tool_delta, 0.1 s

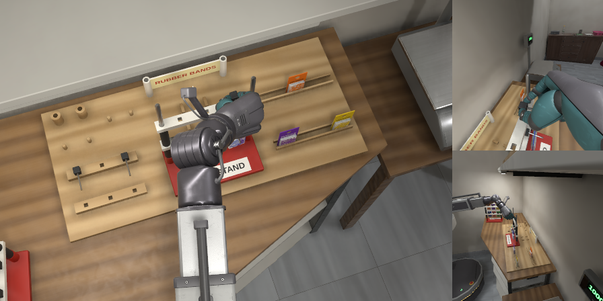R 25 1046 526, -18 77 62, 95 -2 30, 0, tips 16 36 122, 16 62 122, 7 33 70, -8 29 65, -16 31 56. Camera 1324, 1 93 37, 100 -1 0

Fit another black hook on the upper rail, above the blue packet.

R497499503499500502501t502512496i501489497m500500500r500500499l501500500
